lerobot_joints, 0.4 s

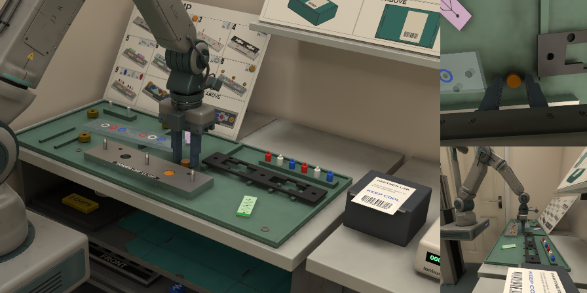R joints 15 32 8 112 -8 37 1, 525 -72 25, 0 -1 -100, -5 -100 1, 34. Torso joints 451. Camera -497 -769 620, 78 47 -42, 53 -85 4
{"j1.pos": 15.2, "j2.pos": 31.6, "j3.pos": 8.2, "j4.pos": 111.9, "j5.pos": -7.7, "j6.pos": 36.7, "j7.pos": 0.9, "grip.pos": 31, "t1.pos": 451.2}

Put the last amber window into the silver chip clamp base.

{"j1.pos": 15.2, "j2.pos": 31.6, "j3.pos": 8.2, "j4.pos": 111.9, "j5.pos": -7.7, "j6.pos": 36.7, "j7.pos": 0.9, "grip.pos": 14, "t1.pos": 451.2}
